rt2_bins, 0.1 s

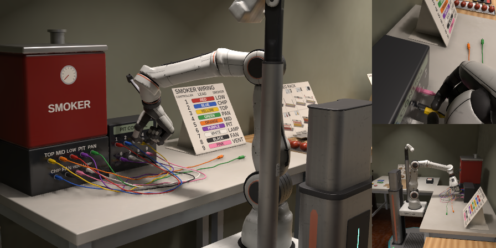R 607 37 98, 44 24 -87, -1 -96 -27, 0, tips 24 51 155, 26 78 157, 9 64 91, -15 61 81, -32 59 73. Base. Camera -844 1197 522, 71 -68 -18, -69 -72 0

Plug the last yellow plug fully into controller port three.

0 131 128 128 128 128 129 255 128 128 128 128 128 128 128 128 128 128 128 128 128 128 129 128 128 128
